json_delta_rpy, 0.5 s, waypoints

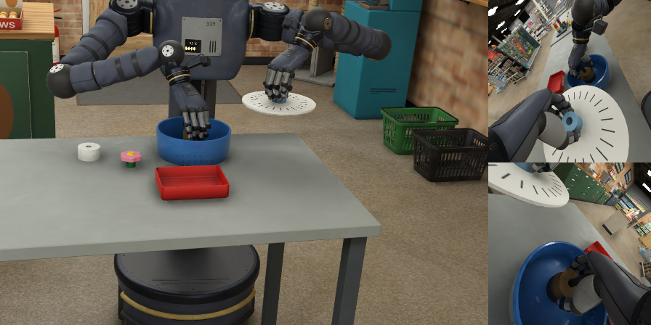R 467 -41 55, -1 0 -100, 87 50 -1, 48, tips 15 14 124, 21 77 125, 4 77 125, -12 71 122, -28 88 110. L 445 183 164, 0 0 -100, -50 87 0, 32, tips 15 -23 124, 20 -70 125, 4 -70 125, -12 -65 122, -28 -66 109. Base. Camera 2189 -208 692, -91 16 -38, 15 99 7

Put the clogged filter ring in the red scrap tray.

{"right": {"position": {"x": 0.3, "y": -0.2, "z": 30.2}, "grip": 0.34, "thumb": {"thumb_x": 2.0, "thumb_y": 32.5, "thumb_z": -8.0}, "index": {"index_x": -0.7, "index_y": -19.8, "index_z": -4.0}, "middle": {"middle_x": 0.5, "middle_y": -12.8, "middle_z": -3.0}, "ring": {"ring_x": 0.0, "ring_y": -0.6, "ring_z": 0.0}, "little": {"little_x": 0.0, "little_y": 1.0, "little_z": 0.0}}, "left": {"position": {"x": 0.0, "y": -0.1, "z": 0.4}, "grip": 0.18, "thumb": {"thumb_x": 1.3, "thumb_y": -16.5, "thumb_z": -4.0}, "index": {"index_x": 0.4, "index_y": 8.3, "index_z": -2.0}, "middle": {"middle_x": 0.3, "middle_y": 7.3, "middle_z": -2.4}, "ring": {"ring_x": 0.0, "ring_y": 0.1, "ring_z": 0.0}, "little": {"little_x": 0.1, "little_y": 0.1, "little_z": 0.0}}, "base": {"forward": 0.1, "left": 0.0, "turn_left": 0.0}}
